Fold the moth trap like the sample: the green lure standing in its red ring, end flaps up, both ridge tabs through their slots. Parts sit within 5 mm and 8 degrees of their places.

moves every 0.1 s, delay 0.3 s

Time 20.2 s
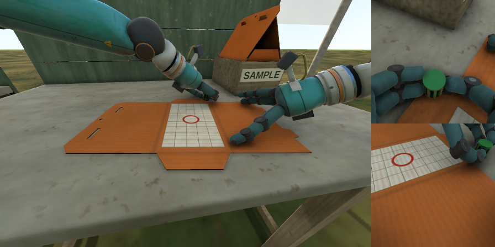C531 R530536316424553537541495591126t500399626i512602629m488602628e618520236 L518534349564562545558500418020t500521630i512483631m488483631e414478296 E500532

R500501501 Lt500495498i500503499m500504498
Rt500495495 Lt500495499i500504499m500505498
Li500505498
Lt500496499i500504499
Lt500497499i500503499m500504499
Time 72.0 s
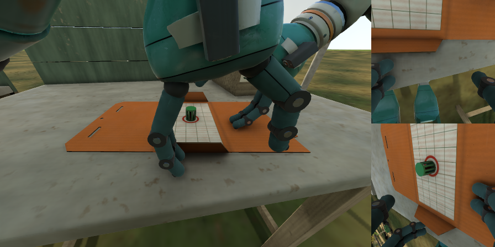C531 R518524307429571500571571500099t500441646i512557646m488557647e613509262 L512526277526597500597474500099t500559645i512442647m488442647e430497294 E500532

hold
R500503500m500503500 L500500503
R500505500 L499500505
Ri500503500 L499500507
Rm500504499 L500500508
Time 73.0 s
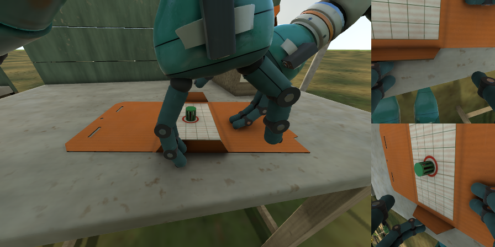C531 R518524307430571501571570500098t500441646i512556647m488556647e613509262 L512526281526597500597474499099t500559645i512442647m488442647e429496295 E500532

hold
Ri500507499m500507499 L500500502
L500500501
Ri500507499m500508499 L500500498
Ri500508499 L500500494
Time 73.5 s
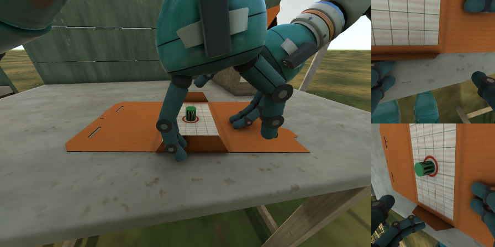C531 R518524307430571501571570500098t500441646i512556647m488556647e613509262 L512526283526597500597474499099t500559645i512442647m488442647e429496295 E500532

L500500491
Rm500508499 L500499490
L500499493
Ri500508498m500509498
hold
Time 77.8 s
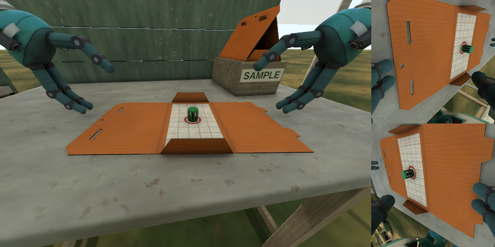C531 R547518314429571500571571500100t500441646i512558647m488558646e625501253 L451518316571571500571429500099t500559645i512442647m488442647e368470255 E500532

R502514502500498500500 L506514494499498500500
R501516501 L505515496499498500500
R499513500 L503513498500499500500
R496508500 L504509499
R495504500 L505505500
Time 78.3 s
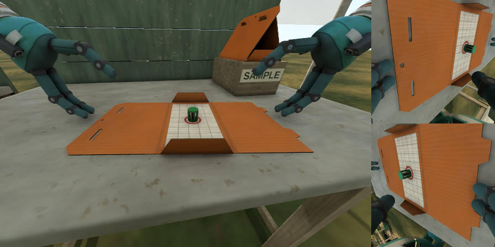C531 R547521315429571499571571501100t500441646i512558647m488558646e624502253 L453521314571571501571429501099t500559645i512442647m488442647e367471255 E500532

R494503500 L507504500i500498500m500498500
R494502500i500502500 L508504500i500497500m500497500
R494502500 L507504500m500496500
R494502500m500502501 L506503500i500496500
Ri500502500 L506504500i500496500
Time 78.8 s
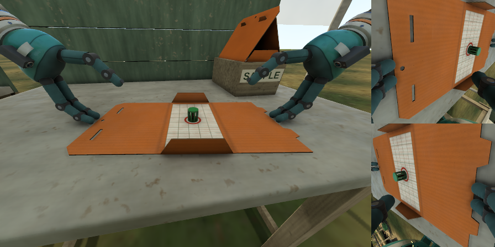C531 R546525315429571499571571501098t500441646i512556647m488557646e623504253 L455524314570571502571430502097t500559645i512444647m488444647e368473256 E500532

R496503500 Lm500497500
hold
hold
R496500500 L504500500
R495497500m500499501 L505496500
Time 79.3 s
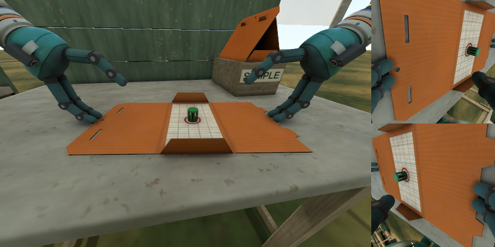C531 R544524315430572499572570501101t500441646i512559646m488559646e623503255 L456524314569572502572431502100t500559645i512442646m488442646e369473257 E500532

R496495500i500499500 L504493500
R498493499 L502491500
R498490499i500496501m500495501 L502488500i500504500m500504500
R498489500i500495501m500494500 L503486500i500505501m500505501
R498487500500500502500i500494501m500493500 L504483500500500498500i500507501m500506501
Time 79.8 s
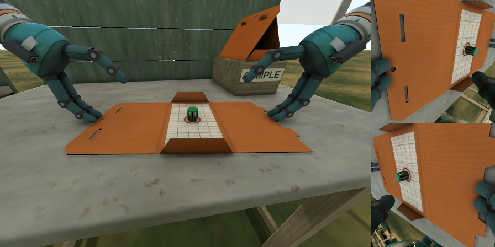C531 R543523315430572498572570501103t500441646i512562646m488562647e623503255 L457522314570572501572430502105t500559645i512437646m488437646e369473257 E500532

R497485500500500503500i500494501m500493500 L504481500500500497500i500507501m500507501
R496484500500500504500i500494501m500493501 L505480500500500495500i500508501m500508501e499492499
R495484499500500505500i500494501m500493501 L506479500500500494500i500509501m500508501
R495484499500499506500i500493501m500492501 L507480500500500494500m500509501
R495486500500499507500 L507483499500501493500i500509502
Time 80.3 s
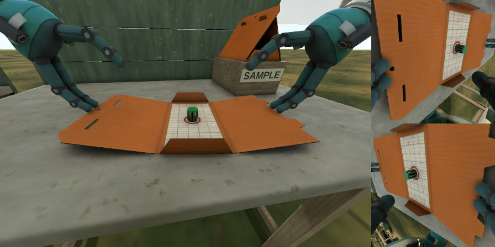C531 R543517315429570499570571501102t500441646i512561646m488560646e623501256 L458515314571571502571429502104t500559645i512438646m488438646e368470257 E500532

R501495500500500511500i500492501m500492501 L500494499500501490500i500509502m500509502
R509504500500500514500 L492506499500500486500
R514511500499500516500 L487514499500500484500i500508502m500508502
R515512500500500516500i500494501m500494502 L484517499500500483500
R515513500500500515500 L484516500501500484500
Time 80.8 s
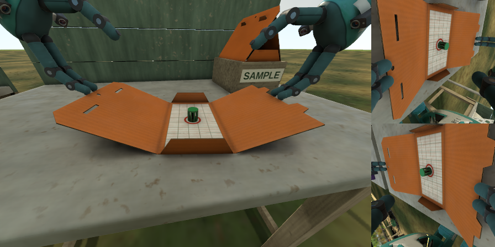C531 R543510315422563499563578501101t500441646i512559646m488559646e623501255 L458506314577563501563423502101t500559645i512441646m488441646e367468255 E500532

R514511500500500513500i500498501m500498501 L485514500501500487500i500502500m500501500
R510507501500500508500i500504500m500504500 L490509500500500492500i500496499m500495499
R505504500500500504500i500505499m500505499 L495505500500500495500i500494499m500494499
Rm500505499
hold
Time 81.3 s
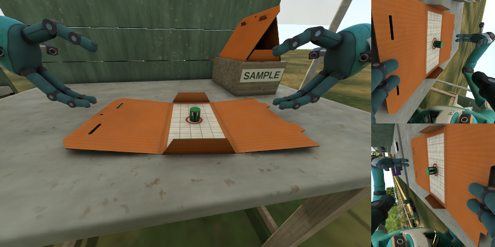C531 R551516315409541498541591501094t500441646i512553647m488552648e622512246 L450513314591541502541409501094t500559645i512448648m488448648e365478247 E500532

hold
Ri500501500
R501501500 L500501500
R503506500499500502500 L500504500500500499500
R505511500499500504500 L500507499500500498500
R503509501 L500509499500500498500
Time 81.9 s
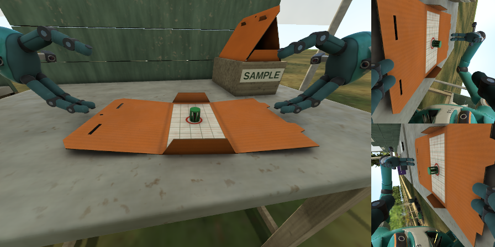C531 R552517315407537498537593501099t500441646i512558646m488558647e621513245 L449515314593537502537407501099t500559645i512442647m488443647e365480246 E500532

L500508500500500498500
R499500500 L501505500
R498500500 L502502500
R497500500 L503501500
R497500500 L504500500
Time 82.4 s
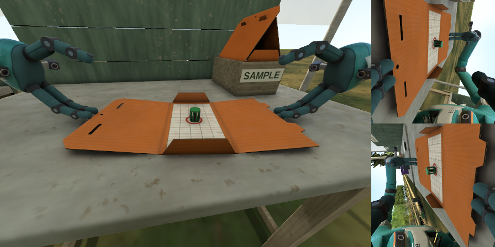C531 R553520315406534498534594500100t500441646i512558646m488558647e620515244 L449518314594534502534406501099t500559645i512442647m488443647e365483245 E500532

R497501500 L504500500
R497501500 L503500500
hold
hold
R493492499500500497500t500497500i500502500m500501500 L505495500500500503500i500501500
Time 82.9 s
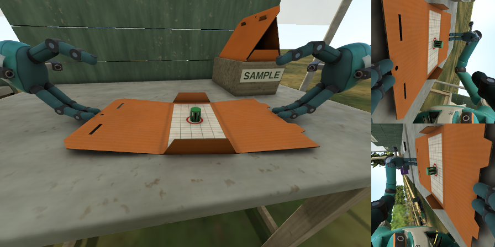C531 R552520315406534498534594500101t500441646i512559646m488559647e620515244 L451519314594534502534406501100t500559645i512442647m488442647e366484246 E500532

R488484499501500493500t500496500i500503501m500503501 L509489500500500507500
R486479499501500492500t500495500i500504501m500503501 L511486500500500509500i500502500
R484477499500500492500m500501501 L511486500499500509500
R481475499500499492500t500496500i500501501m500501501e501485520 L511486500499500508500i500504500
R478473499500499492500t500496500i500500501m500500501 L511486500500500508500i500504501m500504501
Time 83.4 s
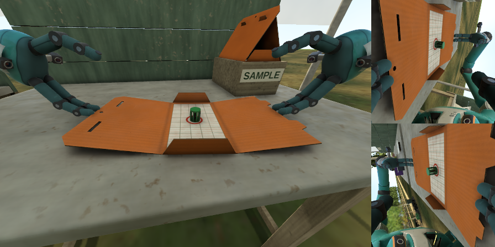C531 R549516315409542499542591501109t500438646i512565646m488565646e621512246 L452516314591542503542409501102t500559645i512440646m488440646e365480247 E500532

R474474499500500492500t500495500i500501501m500500501 L512486500500500508500i500505501
R472475499500500493500t500495500i500500502m500500502 L513486500500500508500m500505501
R469478499500499493500t500495500i500500502m500500502 L513488500500500508500
R467481498500499493500t500496500 L513488500499500508500m500505501
R465484498500500494500t500496500i500497503m500497503 L513488500499500507500i500506502m500505501
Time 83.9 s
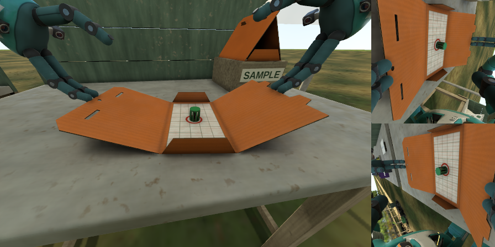C531 R539502315418558499558582501125t500431646i512573645m488573645e623502257 L457508314582557502557418502102t500559645i512440646m488440646e366471252 E500532

R464488499499500495500t500498500i500496503m500496503 L513488500500500506500m500505501
R464493498499500494500i500494503m500494503 L514488500500500505500m500505501
R466498498499499494500i500492503m500492503 L513489501500500503500
R470502498499499495500i500493503m500493503 L512489501500500499500
R475504498499500496500i500495502m500495502 L511488500500500495500e502498503
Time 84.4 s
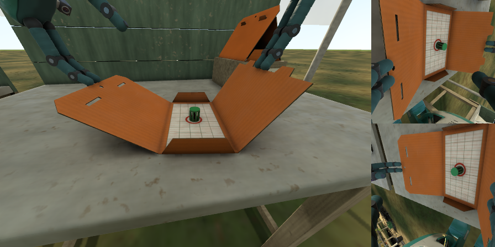C531 R523492315429570499570571501126t500425645i512579646m488578646e616491273 L463501314572569502569428502100t500559645i512442647m488442647e369465259 E500532

R484505499 L510486500500501490500
R492505499m500500499 L510485500500501485500i500504500
Ri500502499m500502498 L510486500500500481500i500503500m500503500
Ri500504498m500504498 L510488500500500480500
Ri500506497m500506498 L511490500500500480500i500499500m500499500
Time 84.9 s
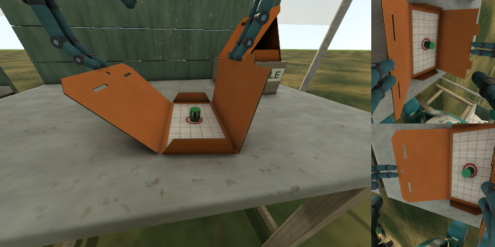C531 R511491315437578499578563502126t500425645i512569649m488569649e605485285 L468494314577564502564423502099t500559645i512444647m488443647e371464262 E500532

R500504499499500501500i500506497m500506498 L511492500500500481500
Ri500507497m500507497 L507497500500500487500i500497500m500497500
Ri500506497 Li500496500m500495500
Ri500506498m500506498 Li500496500
Ri500505498m500505498 Li500496499m500497499
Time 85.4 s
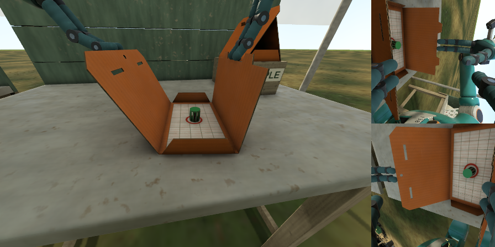C531 R511491315437577499577563502126t500425646i512571648m488571648e605485285 L473487314593537503537407501095t500559645i512447647m488447647e369472258 E500532

hold
hold
L506502501500500492500i500501500
L511504501500500484500
R500504500499500504500 L512508501500500481500m500501501
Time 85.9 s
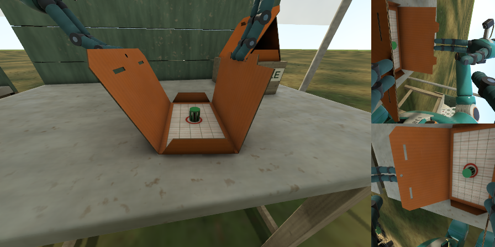C531 R511491314437578499578563502126t500425645i512575646m488575646e605484285 L473487314594534503534406501101t500559645i512441646m488441646e369475258 E500532

R502504500499500507500i500501500m500501500 L510511500501500482500
R505502500499500512500e510523484 L511510500501500485500
R508501500499500517500i500501500m500501500 L513508501500500489500i500501501
R509501500499500520500m500501500 L514505501500500494500m500501500
R509502500499500521500 L513503500e505505506
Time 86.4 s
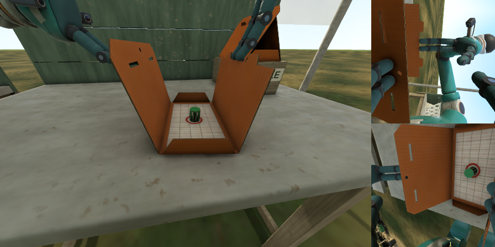C531 R512490315433574499574567502126t500425645i512575646m488575646e606486284 L478491314600507503507400500100t500559645i512442646m488442647e373492256 E500532

R507504500499500521500 L511502500
R506506501498500520500m500505498 L510504501i500499500
R506507501498500520500i500507497m500507497 L510504501i500499499m500499500
R505508501499501520500i500509497m500509497 L509504501
R505504500500501520500 L508504500
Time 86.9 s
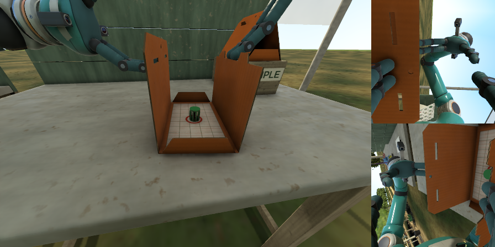C531 R516488314412547498547588502126t500425645i512569648m488569648e611500272 L485492315600500503500400500099t500559645i512443647m488443647e377500258 E500532

R506505500499500519500m500502499 L506505500
R508506501499500519500i500499500 L504504500
R510506501500500518500m500499500 L503502500
R507504500500500511500i500498500m500498500
Rm500497501
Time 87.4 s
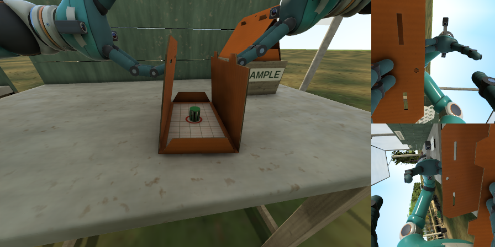C531 R518490314401514498514599500126t500425645i512578645m488578645e608517260 L489495315600500503500400500100t500559645i512442646m488442647e379502260 E500532

Ri500498501 L500501500
Ri500498501m500498501
Ri500498501m500497501
Ri500498501
R495501500i500498501m500498501 L504502500m500499499
R488501500i500498501 L510504500
R485501500i500498501m500499501 L513506501
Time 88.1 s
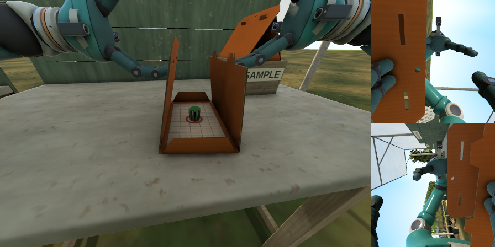C531 R520491314400500498500600500126t500425645i512575646m488575646e604525254 L489495315600500503500400500100t500559645i512442646m488442647e380502260 E500532

R485502500i500498501 L512508501m500499500
R487503500 L509510500
R489503499m500501500 L506509500i500500501
R491503499 L503508500
R493503500 L500507500
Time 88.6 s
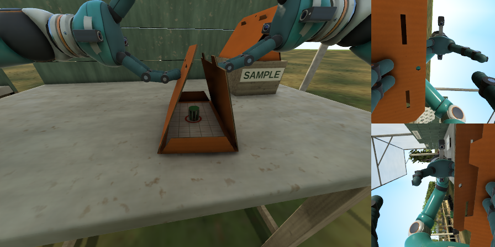C531 R515491314400501498501600500126t500425646i512574647m488574647e602525255 L494498315600500503500400500100t500559645i512442646m488442646e383504262 E500532

R493504500 L499506500i500497500m500497500
R493505500i500499500 L500505500i500494499m500495500
R493504500 L500504500i500492499m500493500
R493504500m500501499 L501503500i500490499m500491499
Ri500501500 Li500488499m500489499
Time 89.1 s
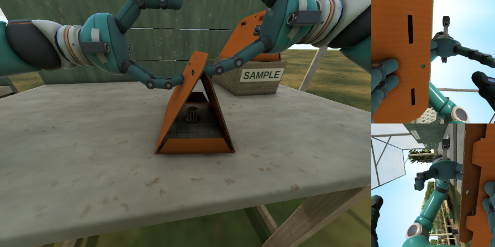C531 R511493314400502498502600500126t500425646i512573647m488573647e600526256 L494501315600500503500400500094t500559645i512448647m488447647e383506262 E500532

L502503500i500487498m500488499
R498505500i500502499m500502499 L504500500i500486498m500486498
R502510500m500502499 L507494500i500485498m500486498
R505514500i500504499 L509490500i500485498m500486498
R507516501i500506498m500506498 L512488500
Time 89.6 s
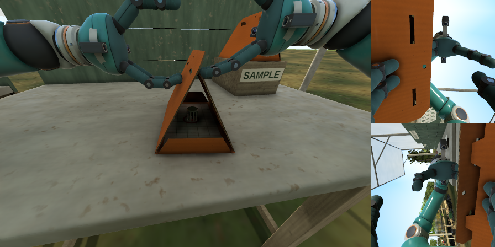C531 R510493314400502498502600500126t500425646i512572647m488573647e600526257 L494501315600501503501400500094t500559645i512448647m488448647e383506261 E500532

R505513501i500508497 L512490500
R502509500i500511496m500508497 L510496500i500498499m500499500
Ri500512495m500510496 L508500500i500503501m500504501
R498504499i500513495m500511496 L508501500i500506502m500507502
Ri500514494m500512496 L509502500i500508502m500509502
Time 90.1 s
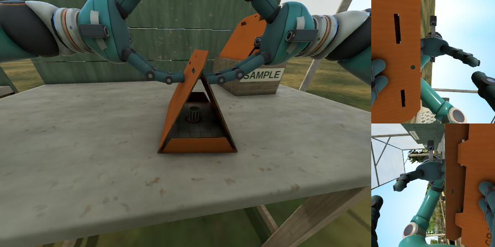C531 R513498315400501498501600500126t500425646i512567649m488569648e600527254 L496496315600502503502400500110t500559645i512431645m488431644e383502264 E500532

Ri500515494m500512495 L509502499i500510502m500510503
Ri500514494m500512495 L508503499i500510502m500511503
R496506500499500502500i500513494m500513494 L507503499i500510502m500511503
Ri500513494m500512495 Li500503501m500512504
Rm500513495 Lm500511503
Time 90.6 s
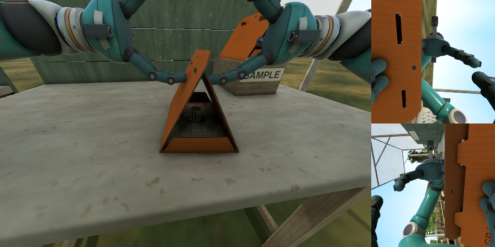C531 R514497315400502498502600501126t500425646i512572647m488570648e601527253 L497497315600504503504400500108t500559645i512435645m488434644e383501265 E500532

Ri500513494 Li500499500m500511503
Ri500511495m500514494 Lm500512503
Ri500507497 Lm500513504
R496506499i500502499m500516492 L507498499
R497505499i500499501 L504498499m500509502
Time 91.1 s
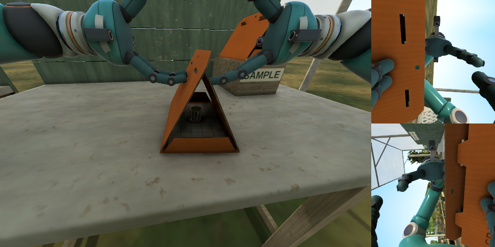C531 R514497315400502498502600500126t500425645i512578644m488571648e601527253 L497498315600504503504400500102t500559645i512442647m488438645e384502265 E500532

Ri500498501m500516492 L502498499m500499499
R497502499i500497502 L500498499m500493498
R496498499i500496502 L499499499m500492498
R494494499i500495502m500498501 L498502499i500503501
R492491499i500492503m500490505 L498504500i500503501
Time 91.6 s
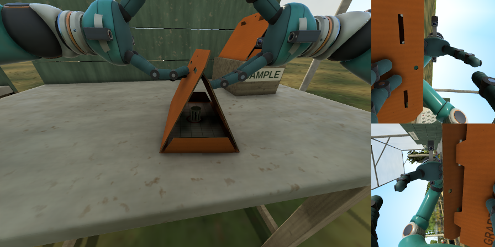C531 R514498315400502498502600500126t500425645i512581644m488580644e601527253 L497497315600502503502400500097t500559645i512440646m488450649e383503264 E500532

R491491500i500492503m500489505 L498505500i500503501
R492494500i500492503m500491504 L499504499
R494497500i500494503m500492504 L500504499m500498500
R495499500m500491504 Li500498500m500496499
Ri500500501m500489505 L501502500i500497500
